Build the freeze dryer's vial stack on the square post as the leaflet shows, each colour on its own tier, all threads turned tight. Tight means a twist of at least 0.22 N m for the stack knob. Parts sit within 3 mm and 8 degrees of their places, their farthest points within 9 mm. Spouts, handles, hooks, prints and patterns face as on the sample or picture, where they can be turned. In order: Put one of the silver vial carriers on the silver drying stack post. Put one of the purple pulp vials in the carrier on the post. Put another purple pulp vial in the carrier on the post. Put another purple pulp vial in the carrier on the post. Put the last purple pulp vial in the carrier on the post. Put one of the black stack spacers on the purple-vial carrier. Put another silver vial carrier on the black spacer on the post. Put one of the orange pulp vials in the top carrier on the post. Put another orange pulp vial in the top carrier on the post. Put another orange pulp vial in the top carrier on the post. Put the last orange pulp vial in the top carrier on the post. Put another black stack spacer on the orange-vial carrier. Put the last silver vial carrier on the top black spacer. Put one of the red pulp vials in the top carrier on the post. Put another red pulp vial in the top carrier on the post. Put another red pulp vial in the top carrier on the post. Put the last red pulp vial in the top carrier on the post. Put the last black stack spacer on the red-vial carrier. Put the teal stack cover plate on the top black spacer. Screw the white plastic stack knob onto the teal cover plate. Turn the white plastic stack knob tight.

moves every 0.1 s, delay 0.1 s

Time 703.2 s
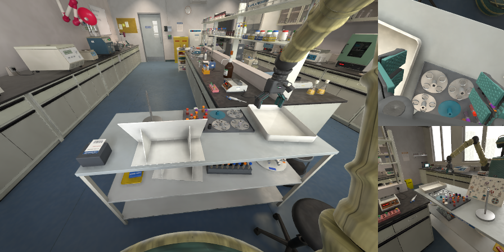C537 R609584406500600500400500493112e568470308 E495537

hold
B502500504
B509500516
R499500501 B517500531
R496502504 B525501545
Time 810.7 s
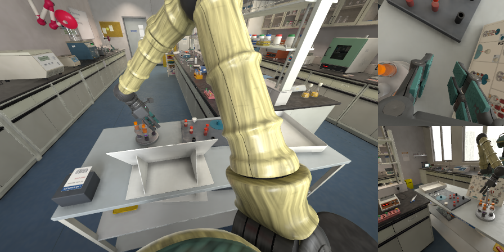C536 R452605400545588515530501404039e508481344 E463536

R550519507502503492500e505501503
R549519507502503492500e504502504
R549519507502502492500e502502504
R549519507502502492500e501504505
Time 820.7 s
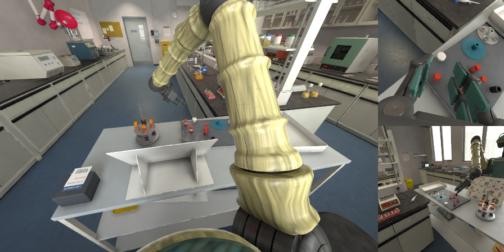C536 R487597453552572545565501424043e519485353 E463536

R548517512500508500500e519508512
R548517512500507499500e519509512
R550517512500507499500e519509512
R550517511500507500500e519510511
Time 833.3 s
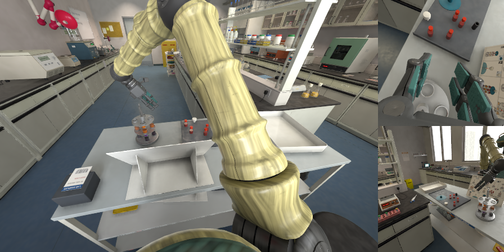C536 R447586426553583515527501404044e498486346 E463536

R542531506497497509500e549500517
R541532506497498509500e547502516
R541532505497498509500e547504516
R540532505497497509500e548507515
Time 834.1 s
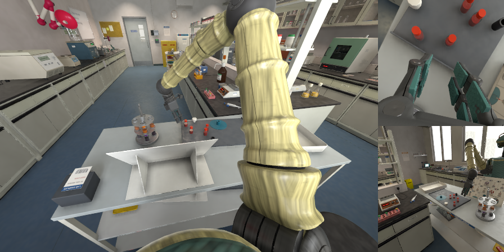C536 R484614431528596511535501406041e540489359 E463536

R534529505498498506500
R524522503
R514514501
R505506500500500500500
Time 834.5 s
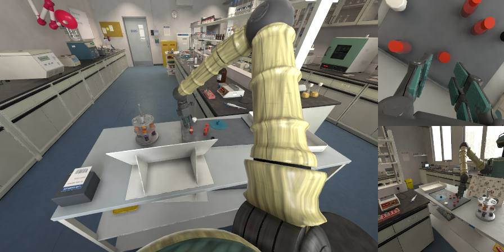C536 R498627433519598508538501407041e554495363 E463536

hold
hold
R499507500
R499516500
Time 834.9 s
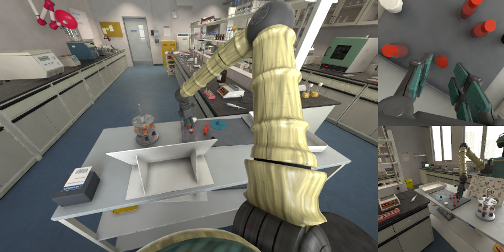C536 R500629433519598508538501408041e555496364 E463536

R499522500
R500524499e494512510
R500518499
R500510499
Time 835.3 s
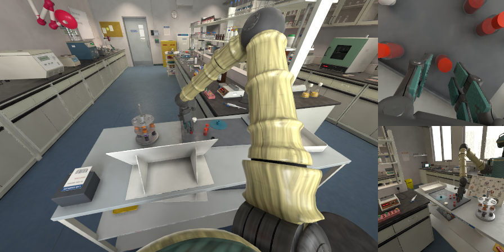C536 R499637433519598508538500407041e553500367 E463536

hold
hold
R500499500500500500471
hold
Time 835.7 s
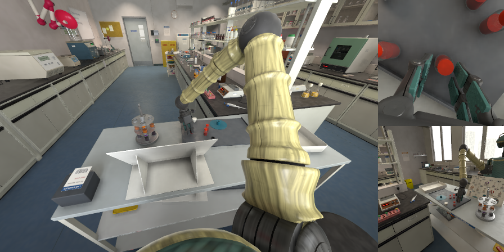C536 R499640433519598508538501408041e552501368 E463536

hold
hold
R499498499
R499492499
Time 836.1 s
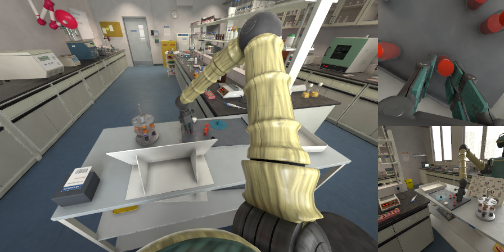C536 R500640433519598508538500407028e552501368 E463536

R497484498
R489473493
R478466487
R469464482e490482486
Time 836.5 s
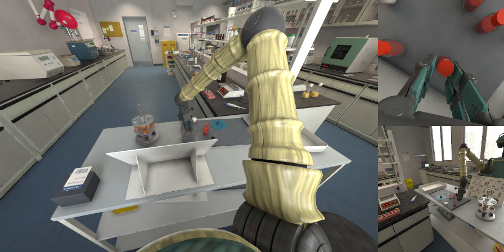C536 R497634432519598508538501408028e552498365 E463536

R463466479e486483487
R461470478e482485488
R460473477e480486488
R459474476
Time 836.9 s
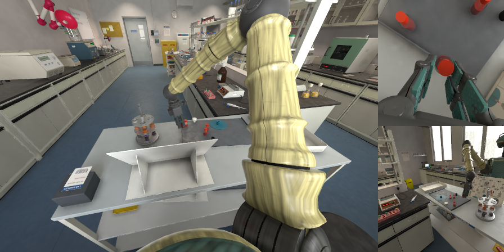C536 R482619424519598509538501408028e546490359 E463536

R458475477
R456476477
R456478478e475492490
R456479478e475494491
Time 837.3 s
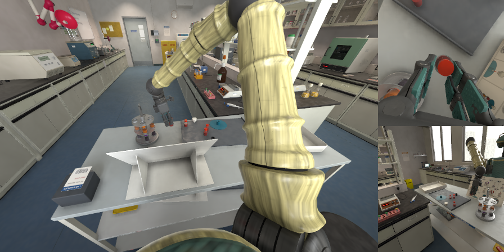C536 R464608414519598509538501407028e535484354 E463536

R456480478e473494491
R453481479e470495491
R452482482e469498492
R451484489e467503494
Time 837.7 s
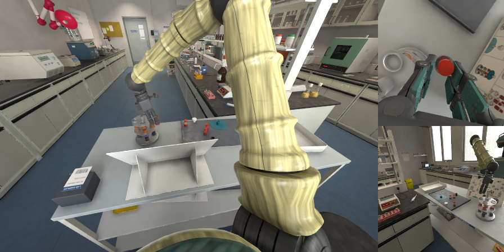C536 R444599405519598509538501407028e523481350 E463536

R451485497
R452490511
R456495524
R462503532
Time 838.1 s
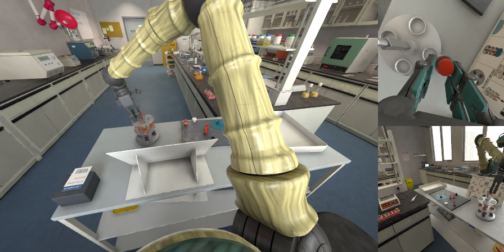C536 R423593404519598508538500407028e507484349 E463536

R469508533
R481511523
R491512511
R498507504
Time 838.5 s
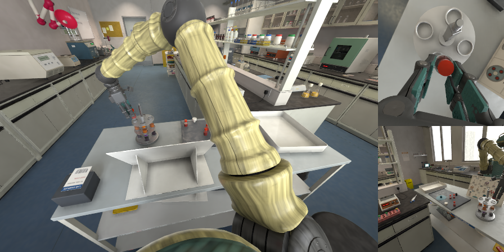C536 R410595416519598508538500407028e495495354 E463536

R500502501
hold
hold
R500503500e502503504
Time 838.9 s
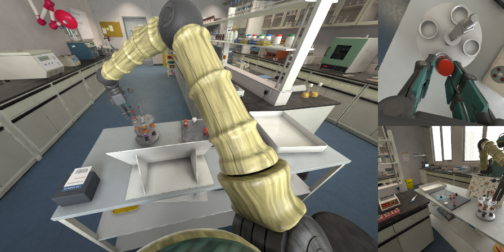C536 R409598417519598509538501407028e493496355 E463536

R501506500
R501509500
R500509500
R500506499
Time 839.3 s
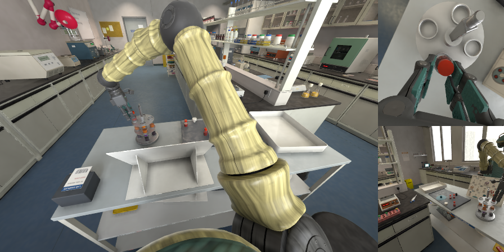C536 R409600417519598508538501407028e493497356 E463536

R500504499500500500513
hold
hold
hold
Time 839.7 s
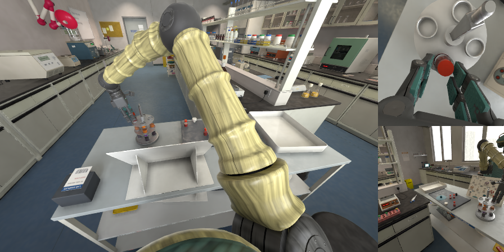C536 R409602417519598508538501407042e493498356 E463536

R500498500
R500492500
R500483500
R502469500500499501500
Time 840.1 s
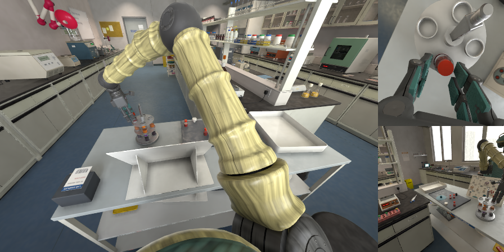C536 R409601417519598508538501407041e493498356 E463536

R506457501
R514452505499499502500
R523455508498498503500
R534467513498498503500e541488504
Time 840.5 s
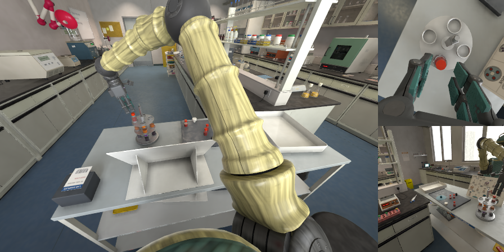C536 R412584418517598508539501408041e500492353 E463536

R543481516498498503500
R547496520498498503500
R547507522499498503500
R545517522499497503500
